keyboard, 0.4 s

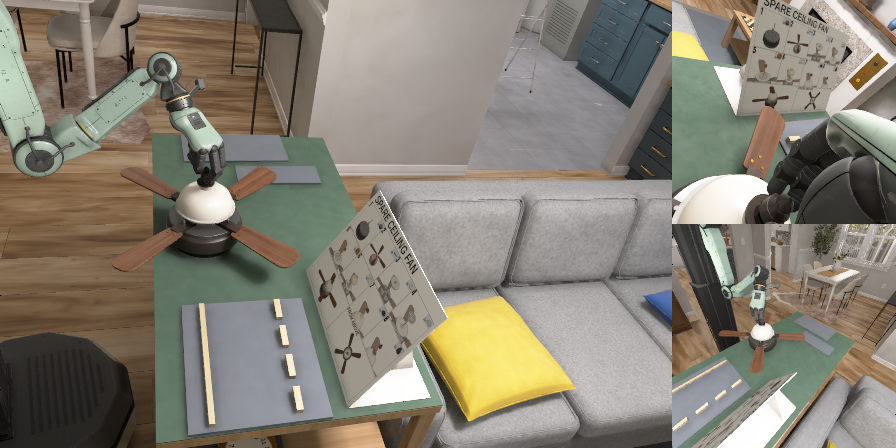R -198 800 1198, 0 100 -1, 78 -1 -62, 22, tips 21 35 148, 32 78 150, 8 75 150, -13 52 67. Base. Camera 1014, 10 60 79, 99 -16 0

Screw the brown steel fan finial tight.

> d1 q30 z12 thumb -1 -4 1 index -1 5 -1 middle 0 7 0 ring 0 -3 10
